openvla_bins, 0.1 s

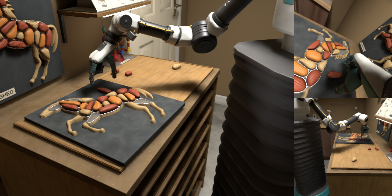R -171 -76 956, 1 88 47, -81 28 -51, 56, tips 15 -2 124, 15 95 126, 6 43 74, -10 40 66, -22 39 60. Base. Camera 471, -1 -88 -47

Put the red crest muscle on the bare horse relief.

128 129 129 129 142 136 148 128 128 128 128 128 128 128 128 128 128 128 128 128 128 128 128 128 128
